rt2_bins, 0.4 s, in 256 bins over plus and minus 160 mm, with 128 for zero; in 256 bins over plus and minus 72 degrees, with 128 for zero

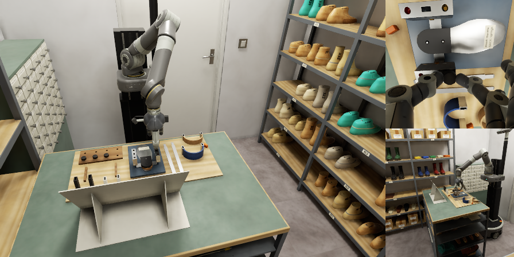R 611 47 128, 0 1 -100, -99 12 0, 19, tips 0 -22 176, 30 94 176, 0 20 177, -30 95 176. Base. Camera 1594 -71 858, -80 25 -55, 27 96 4

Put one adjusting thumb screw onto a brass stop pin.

0 128 128 128 128 128 128 213 128 119 130 128 128 128 128 139 130 128 128 128 128 128 128
